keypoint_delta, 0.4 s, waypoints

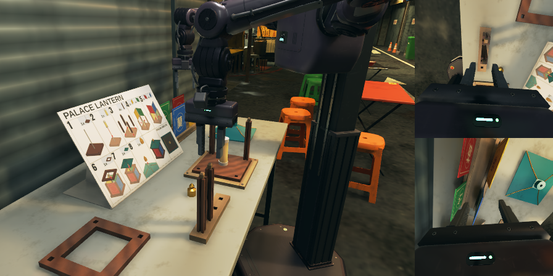R -93 265 1283, 0 100 0, 100 0 6, 62. L 12 284 621, 0 100 0, -94 0 35, 34. Base. Camera 1295, 1 37 93, 100 -2 0

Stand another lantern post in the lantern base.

R500500500 L499569501502501500501501499 B500500500
